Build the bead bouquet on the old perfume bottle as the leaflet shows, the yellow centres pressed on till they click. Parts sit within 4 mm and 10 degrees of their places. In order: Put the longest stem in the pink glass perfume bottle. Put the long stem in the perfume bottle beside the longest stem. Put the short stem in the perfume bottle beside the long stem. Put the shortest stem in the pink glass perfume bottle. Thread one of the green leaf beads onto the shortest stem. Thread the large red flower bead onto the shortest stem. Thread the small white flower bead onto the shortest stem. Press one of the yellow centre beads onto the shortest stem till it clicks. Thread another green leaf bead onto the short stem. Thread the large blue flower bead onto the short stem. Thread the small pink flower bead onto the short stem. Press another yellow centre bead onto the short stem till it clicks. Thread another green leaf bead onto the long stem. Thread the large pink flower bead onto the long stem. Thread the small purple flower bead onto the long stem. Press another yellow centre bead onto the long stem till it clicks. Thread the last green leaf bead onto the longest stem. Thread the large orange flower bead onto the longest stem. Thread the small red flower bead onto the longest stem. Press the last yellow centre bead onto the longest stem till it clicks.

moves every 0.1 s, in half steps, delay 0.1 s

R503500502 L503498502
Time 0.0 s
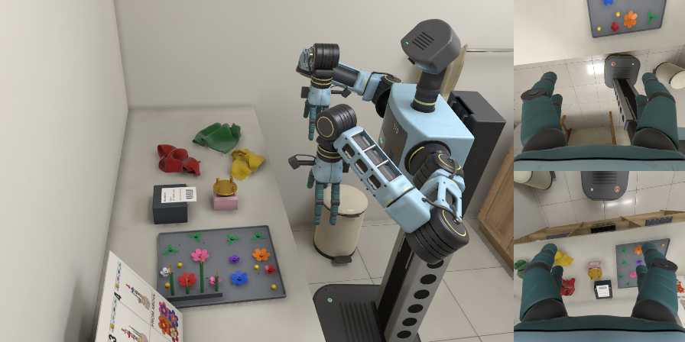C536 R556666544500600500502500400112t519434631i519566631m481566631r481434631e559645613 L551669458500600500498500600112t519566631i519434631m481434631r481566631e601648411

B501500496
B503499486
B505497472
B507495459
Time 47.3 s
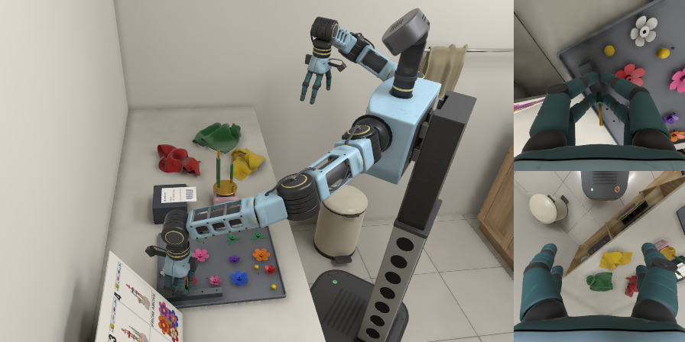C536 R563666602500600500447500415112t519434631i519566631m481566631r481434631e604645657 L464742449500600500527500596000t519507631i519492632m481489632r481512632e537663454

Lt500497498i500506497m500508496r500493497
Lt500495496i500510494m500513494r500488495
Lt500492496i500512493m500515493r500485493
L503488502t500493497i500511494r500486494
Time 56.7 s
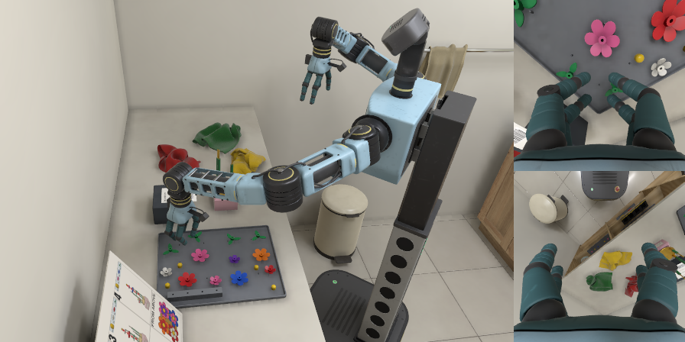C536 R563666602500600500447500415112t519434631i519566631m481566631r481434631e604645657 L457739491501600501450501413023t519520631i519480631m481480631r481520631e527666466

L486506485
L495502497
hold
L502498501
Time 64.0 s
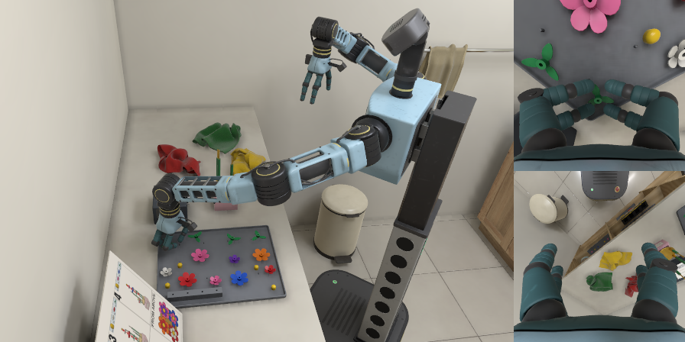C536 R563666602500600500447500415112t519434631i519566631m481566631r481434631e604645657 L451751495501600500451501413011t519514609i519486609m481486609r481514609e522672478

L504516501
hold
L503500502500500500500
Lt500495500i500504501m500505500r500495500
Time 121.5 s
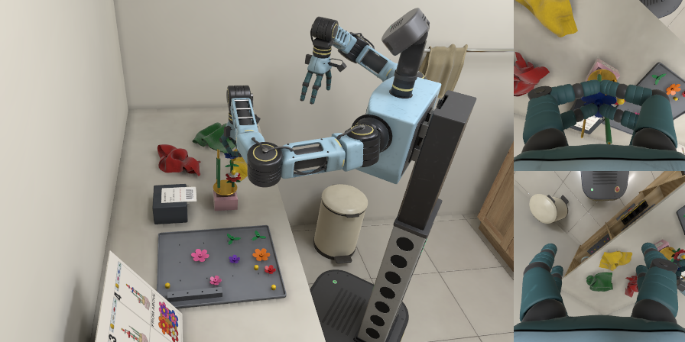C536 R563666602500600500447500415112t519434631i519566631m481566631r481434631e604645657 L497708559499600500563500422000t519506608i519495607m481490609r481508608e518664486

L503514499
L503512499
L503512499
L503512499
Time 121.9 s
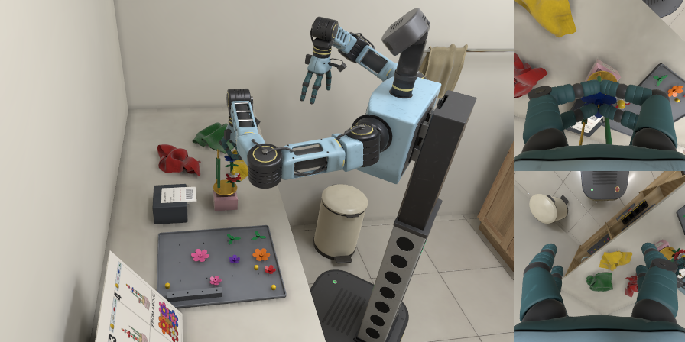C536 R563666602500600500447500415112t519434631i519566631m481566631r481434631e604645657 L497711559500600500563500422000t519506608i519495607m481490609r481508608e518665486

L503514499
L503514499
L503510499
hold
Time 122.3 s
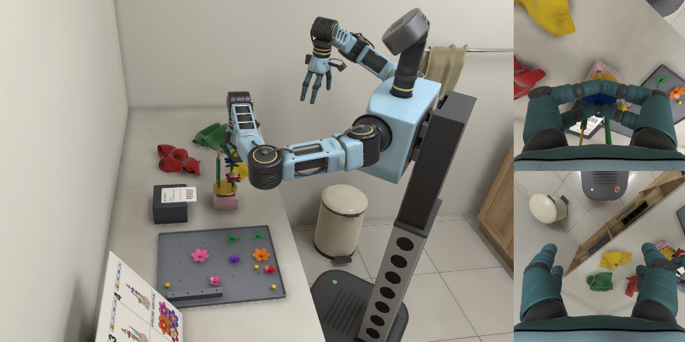C536 R563666602500600500447500415112t519434631i519566631m481566631r481434631e604645657 L497713559499600500563500422000t519506608i519495607m481490609r481508608e518666486

hold
Lm500506496
hold
Lt500499499i500502498m500504497r500497498
L502498501t500503501i500497500m500500499r500501500
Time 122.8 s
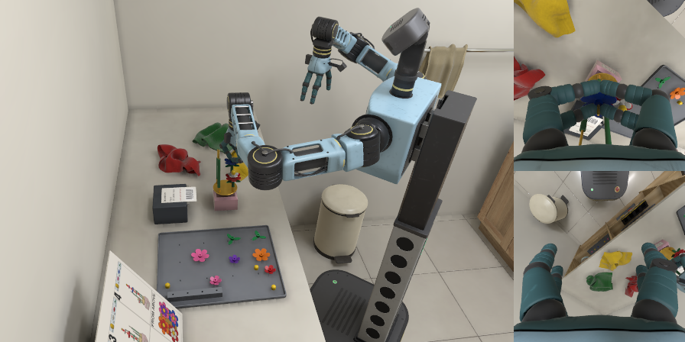C536 R564666602500600500447500415112t519434631i519566631m481566631r481434631e604645657 L497713559499600500563500422000t519506608i519494607m481490609r481508608e518666486

L502488501t500507501i500493501m500497500r500505501
L503474499i500493502m500496501r500506501
L506464495t500504501
L510460485i500497501
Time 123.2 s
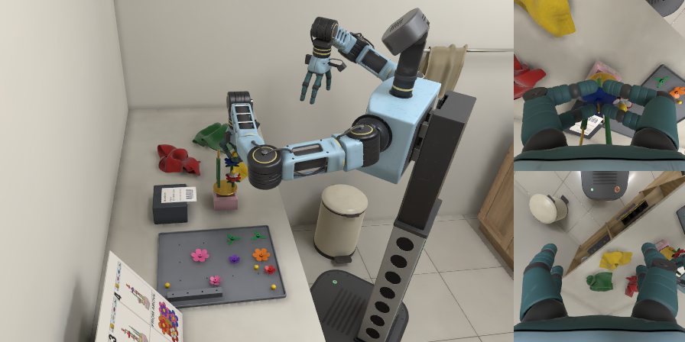C536 R563666602500600500447500415112t519434631i519566631m481566631r481434631e604645657 L497711559499600500563500422008t519513609i519488609m481488609r481512609e518665486

L524468461500496500500r500501500
L537482433500490500500
L544500404501478498500
L542516386501468498500
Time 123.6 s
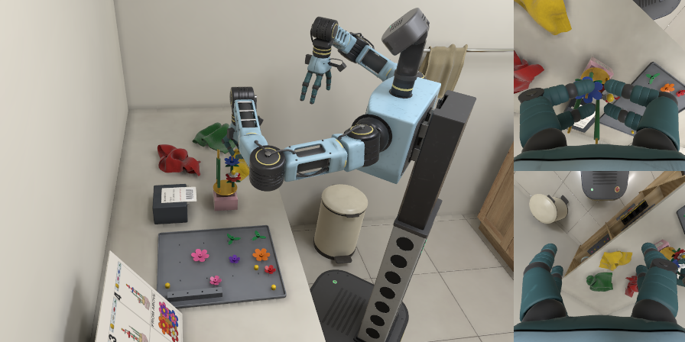C536 R563666602500600500447500415112t519434631i519566631m481566631r481434631e604645657 L501706551499600500566501425010t519513609i519486609m481487609r481514609e522663475

L529530377499458497500
L515542377498454499500
L496550378498454499500
L484556382498454499500
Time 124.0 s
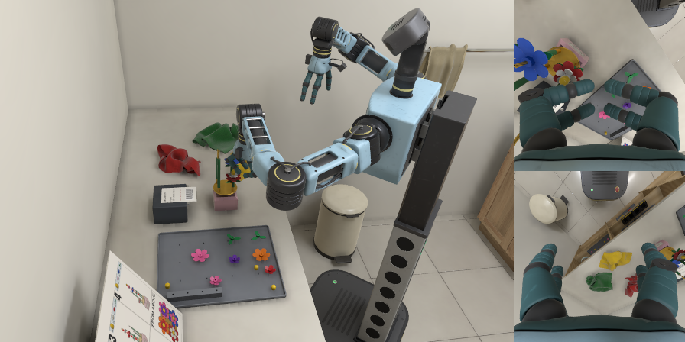C536 R564666601500600500447500415112t519434631i519566631m481566631r481434631e604645657 L505712529499600501583501444011t519513609i519486609m481486609r481514609e535660456

L474558383498454499500
L469558386498454499500
L466558387498454499500
L465558389500454500500
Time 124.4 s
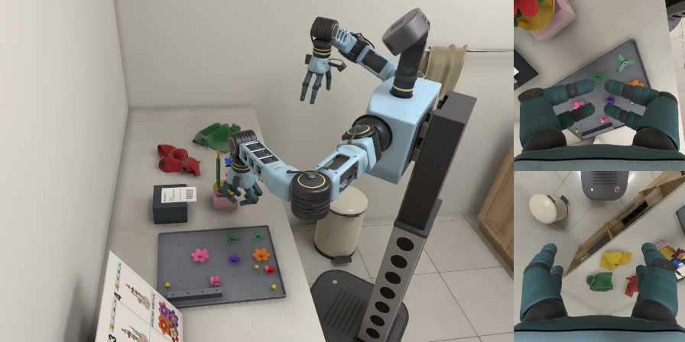C536 R563666602500600500447500415112t519434631i519566631m481566631r481434631e604645657 L500723508500600500595500470011t519513609i519486609m481486609r481514609e546656447

L463558387499454502500
L465558389499456502500e526496484
L465558389499456502500
L465558389499456502500
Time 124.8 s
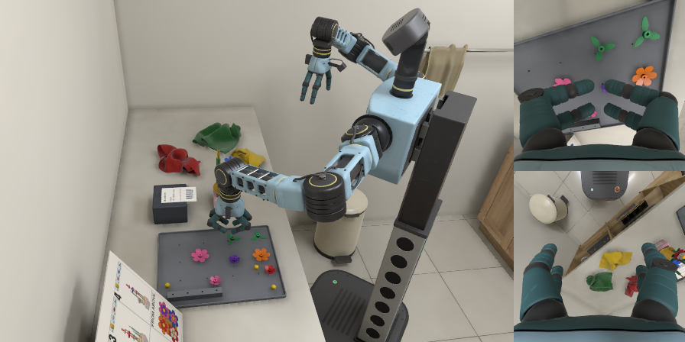C536 R563666602500600500447500415112t519434631i519566631m481566631r481434631e604645657 L493734488501600501600499498011t519513609i519486609m481486609r481514609e551655444

L468556398499464502500
L472550410499476502500
L479536435499488502500
L486524457499494502500
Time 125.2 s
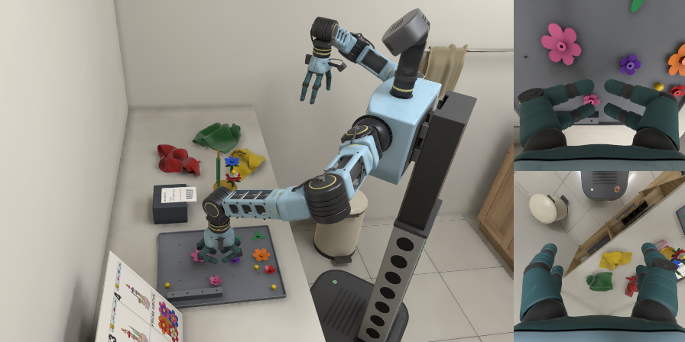C536 R563666602500600500447500415112t519434631i519566631m481566631r481434631e604645657 L487744470501600501598499518011t519513609i519486609m481486609r481514609e551655444

L493512478
hold
hold
hold
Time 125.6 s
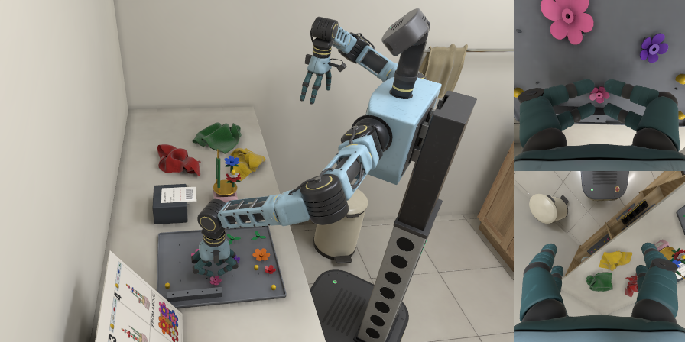C536 R563666602500600500447500415112t519434631i519566631m481566631r481434631e604645657 L485747466500600500598500520011t519513609i519486609m481486609r481514609e550656444

hold
hold
L503498502
hold
L503498502
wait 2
L502516501
L502532501
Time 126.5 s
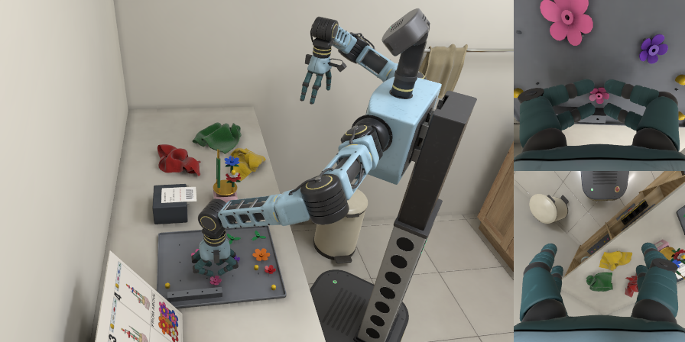C536 R563666602500600500447500415112t519434631i519566631m481566631r481434631e604645657 L486747466500600500598500520011t519513609i519486609m481486609r481514609e550656445

L503538499
L503528499
L504516501
hold
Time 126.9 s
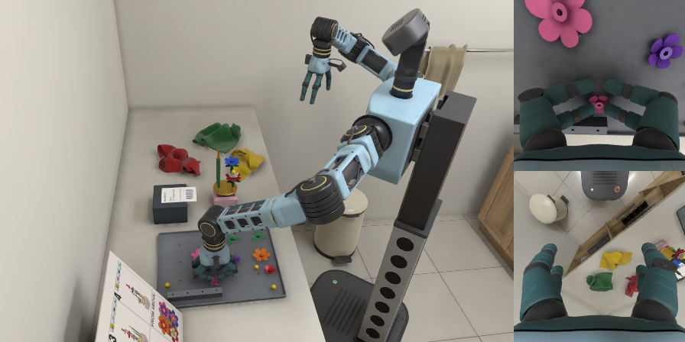C536 R563666602500600500447500415112t519434631i519566631m481566631r481434631e604645657 L485753466500600500598500520011t519513609i519486609m481487608r481513608e548657446

hold
Lt500495500i500505500m500504501r500497502
hold
Lt500495500i500505500m500499501r500497502
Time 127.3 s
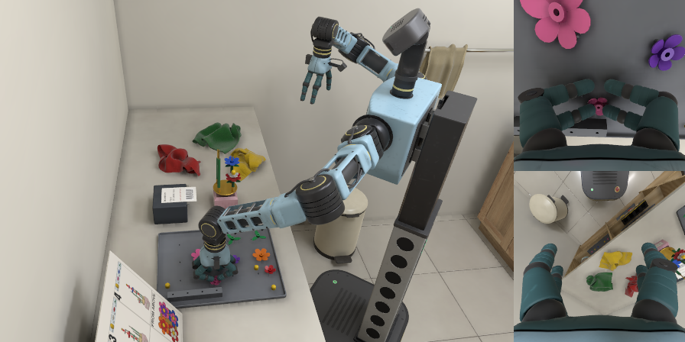C536 R564666602500600500447500415112t519434631i519566631m481566631r481434631e604645657 L486753466500600500598500520006t519511609i519488609m481489608r481510607e548658446

Lt500495500i500505500r500502501
L503502499t500497500m500500501r500501501
Lt500499498i500502498m500503499r500499499
Li500503497m500504499r500497499
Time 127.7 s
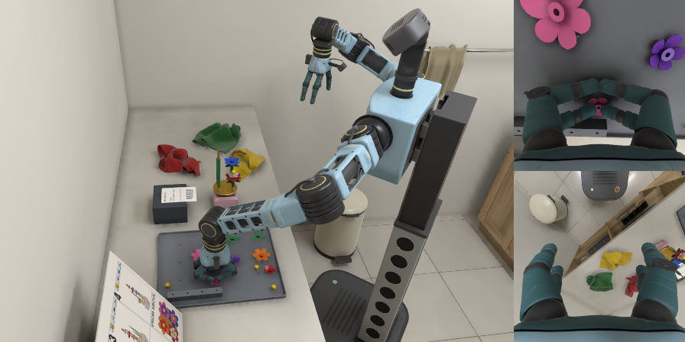C536 R564666602500600500447500415112t519434631i519566631m481566631r481434631e604645657 L486753466500600500598500520000t519506610i519493610m481489608r481510608e548658446

Lt500499498
Lm500503499
hold
L503500499
L503490499
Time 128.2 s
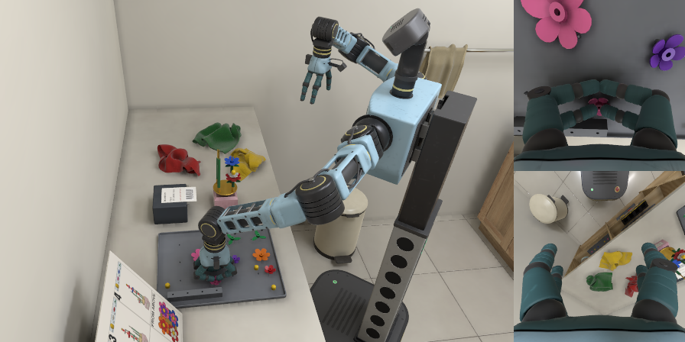C536 R564666602500600500447500415112t519434631i519566631m481566631r481434631e604645657 L485753466500600500598500520000t519507608i519494608m481490607r481509607e548658446

L505476503
L509458518t500498499i500503498m500503499r500497499
L516444540500502500500m500504498r500496498
L524438567500510500500t500497498i500504497m500505497r500495497
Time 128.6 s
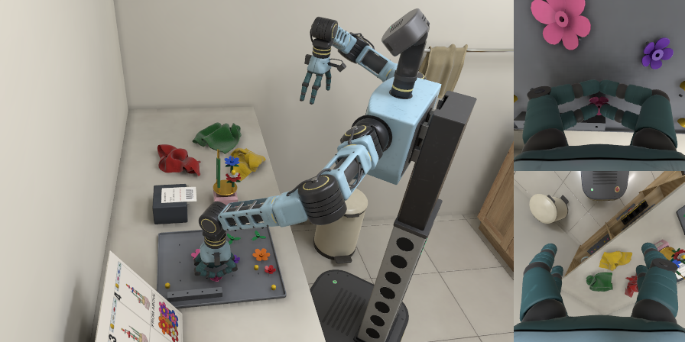C536 R563666601500600500447500415112t519434631i519566631m481566631r481434631e604645657 L487747469500600500598500520000t519506608i519494608m481491608r481509608e550656444

L531436589500520500500i500505497
L536438603500528500500t500497498i500505496m500506496r500494496
L539440609500532500500
L539440609501532498500
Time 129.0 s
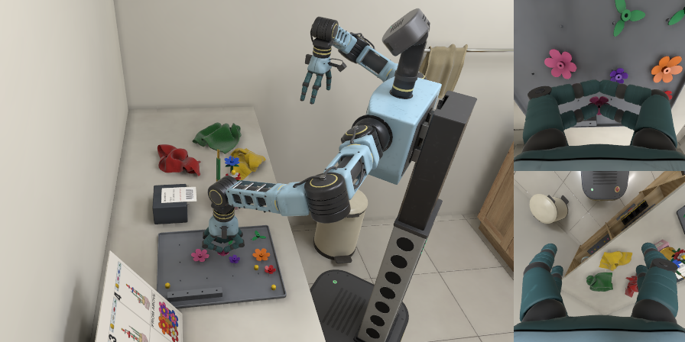C536 R563666602500600500447500415112t519434631i519566631m481566631r481434631e604645657 L492736486499600500600501505000t519506608i519494608m481491608r481509608e551654444

L539440609501532498500
L538440611501534498500
L539440612501534498500
L538440614501534498500
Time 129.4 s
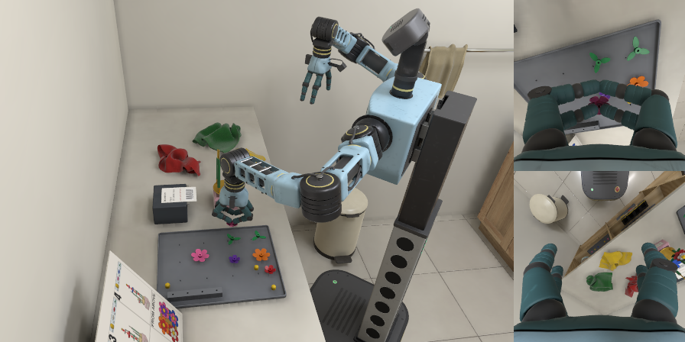C536 R563666602500600500447500415112t519434631i519566631m481566631r481434631e604645657 L499725506499600500599501484000t519506608i519494608m481491608r481509608e546656447

L537442613500532500500
L537444613500534500500e434524554
L534444613500534500500e429520568
L524442614501534498500e427512578
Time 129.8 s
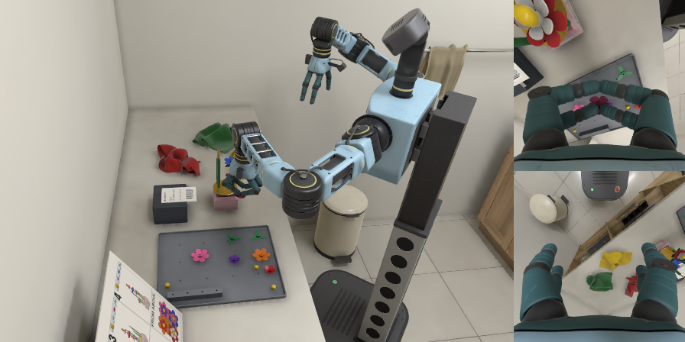C536 R563666602500600500447500415112t519434631i519566631m481566631r481434631e604645657 L505715526499600500593501464000t519506608i519494608m481491608r481509608e535661456

L511444614501532498500
L491448615500532500500
L473456613500530500500
L463472603500524500500
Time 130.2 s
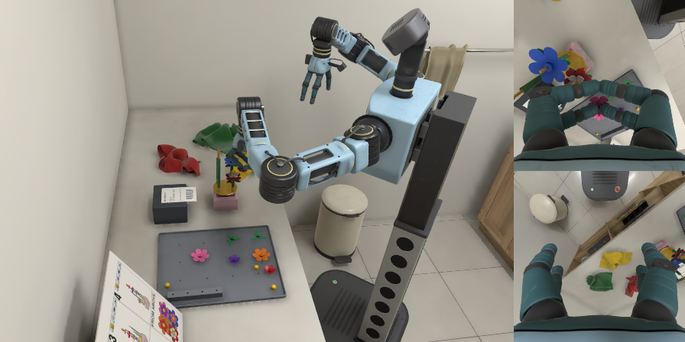C536 R563666602500600500447500415112t519434631i519566631m481566631r481434631e604645657 L504706547500600500584500446000t519506608i519494608m481491608r481508608e522662474

L460488586502516501500
L468500561
L478504539
L490504518
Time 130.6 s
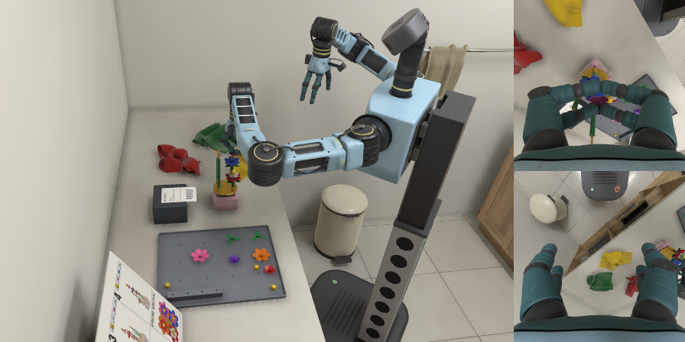C536 R563666602500600500447500415112t519434631i519566631m481566631r481434631e604645657 L497704559500600500580499440000t519506608i519494608m481491608r481509608e517663487

hold
Lr500494496
hold
hold
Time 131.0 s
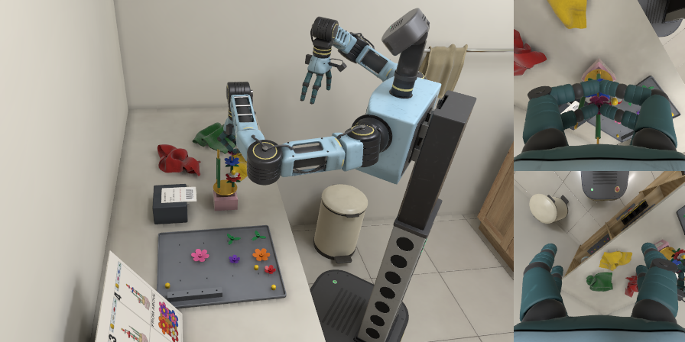C536 R563666602500600500447500415112t519434631i519566631m481566631r481434631e604645657 L497705560500600500580500440000t519506608i519494608m481491608r481509608e517663487

hold
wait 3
L501500498500496500500
L500504500500486500500
L497506501500480500500
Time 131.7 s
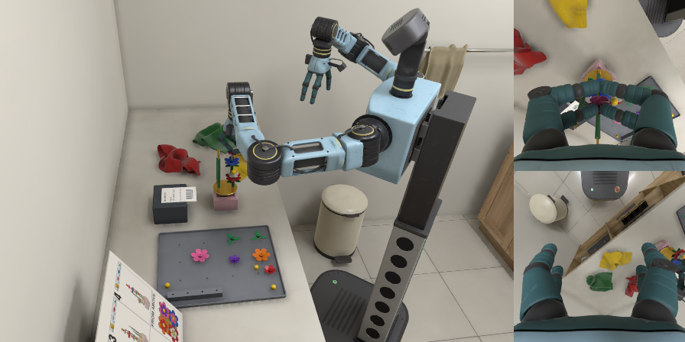C536 R563666602500600500447500415112t519434631i519566631m481566631r481434631e604645657 L496705560500600500582500443000t519506608i519494608m481491608r481509608e517663487

L496506502500476500500
L498508503500480500500
L499510502
L502512501
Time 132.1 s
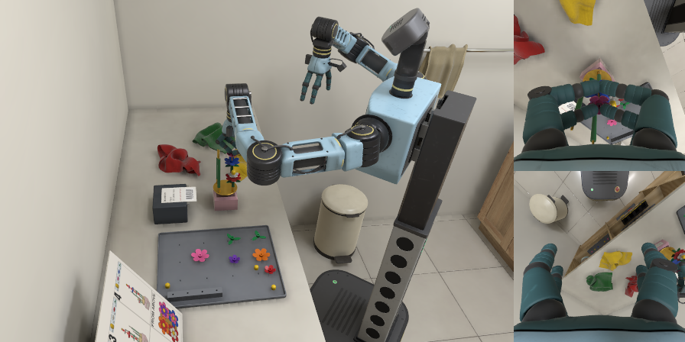C536 R563666602500600500447500415112t519434631i519566631m481566631r481434631e604645657 L495707561500600500588500453000t519506608i519494608m481491608r481509608e517664488

L503512499499498502500
L503512499
L503512499
L503512499
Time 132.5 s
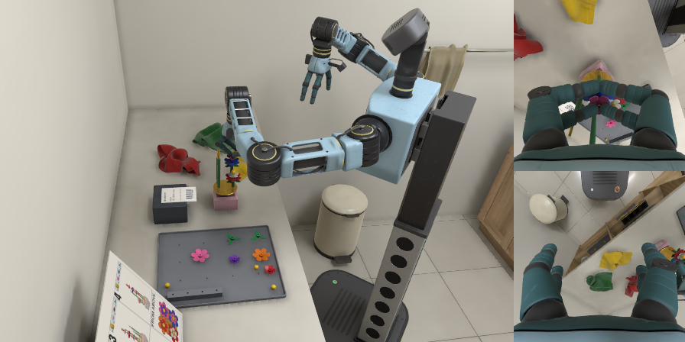C536 R563666602500600500447500415112t519434631i519566631m481566631r481434631e604645657 L495709561500600500589500454000t519506608i519494608m481491608r481509608e517665488

L503512499
L503510499
L503506499
hold
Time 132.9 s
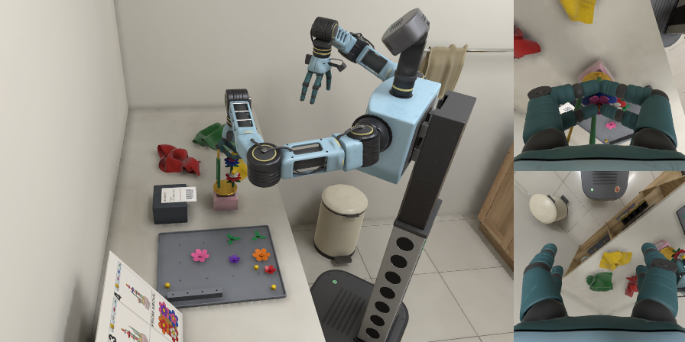C536 R564666602500600500447500415112t519434631i519566631m481566631r481434631e604645657 L495711560500600500589500454000t519506608i519494608m481491608r481509608e517665488

hold
hold
hold
hold
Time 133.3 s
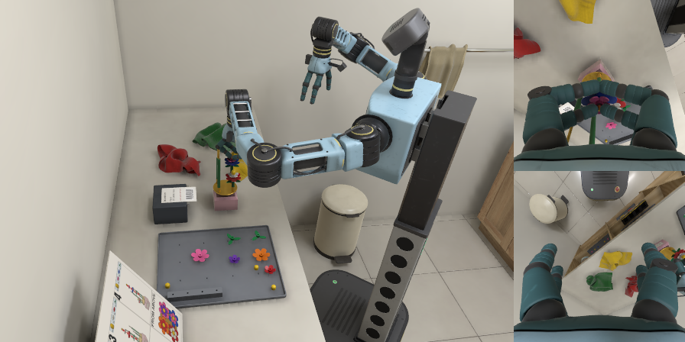C536 R564666602500600500447500415112t519434631i519566631m481566631r481434631e604645657 L495711560500600500589500454000t519506608i519494608m481491608r481509608e517665488

hold
L503498499
L503496499t500500499i500501498m500503498r500497498
L503486499t500505501i500496500m500498500r500502500
L504474498t500507501i500493501m500496501r500505501
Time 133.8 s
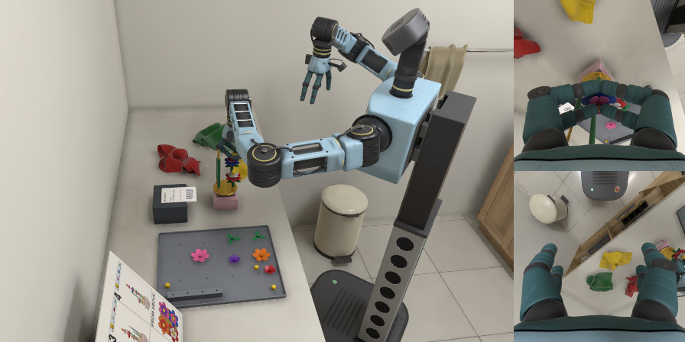C536 R563666602500600500447500415112t519434631i519566631m481566631r481434631e604645657 L496711560500600500589500454000t519507608i519493608m481491608r481509608e517665488

L514466490t500506501m500495501r500505501
L528466478500498500500i500495501
L547478452500490500500
L559494432500478500500
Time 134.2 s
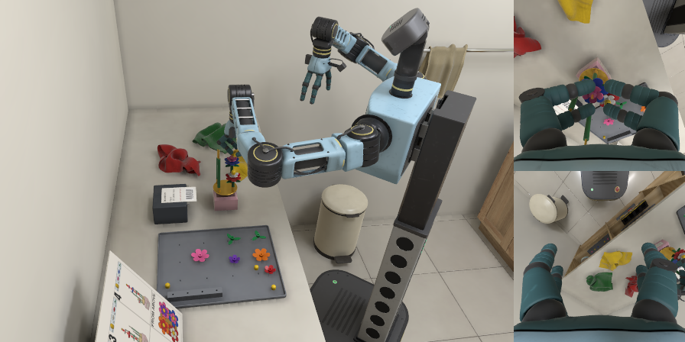C536 R563666602500600500447500415112t519434631i519566631m481566631r481434631e604645657 L499705557499600500590501456010t519513609i519487609m481486609r481513609e518663483

L558512416501466498500
L547524411499460497500
L535532410499456497500
L525538411499454497500
